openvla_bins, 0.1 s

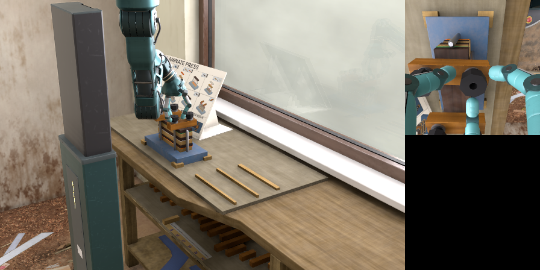R -114 -77 2157, 0 93 37, -100 1 -3, 50, tips 0 -33 153, 29 17 152, -29 17 152. Base. Camera 926, 0 -93 -37

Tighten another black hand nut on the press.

128 123 126 128 120 125 86 128 128 128 128 128 128 128 128 128 128 128 128
